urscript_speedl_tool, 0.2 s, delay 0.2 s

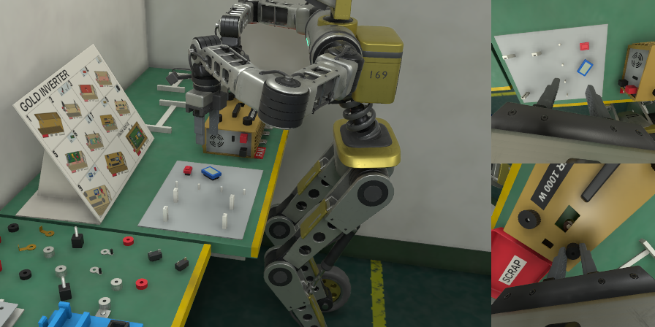R -30 619 1573, 0 100 0, -72 0 -69, 25. L -75 573 1192, 0 100 0, 47 0 88, 50. Base. Camera 710, 2 48 88, 100 -3 0

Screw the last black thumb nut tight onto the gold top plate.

speedl(in_tool([0.000, 0.000, 0.000, 0.02, -0.03, 1.09]), a=5) # right
rq_move(165) # right
speedl(in_tool([0.000, 0.000, 0.000, 0.00, 0.00, 0.00]), a=5) # left
rq_move(138) # left
set_base([0.000, 0.000, 0.00])
